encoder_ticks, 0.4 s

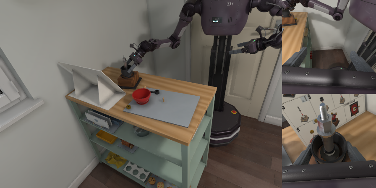R joints -9 27 27 108 -9 -58 -142, 515 -569 1006, 63 -53 -57, -64 -77 0, 81. L joints 9 67 -14 128 -69 42 -147, 289 103 1088, -31 -88 -36, -95 33 0, 110. Torso joints 793. Base. Camera 1443 98 1574, -69 -44 -58, -44 89 -15
1948,2354,2353,3274,1943,1383,437,81,2155,2809,1889,3499,1264,2528,373,110,793,0,0,2048

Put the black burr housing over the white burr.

1932,2356,2331,3253,1980,1415,429,72,2155,2809,1889,3499,1264,2527,371,110,793,0,0,2048
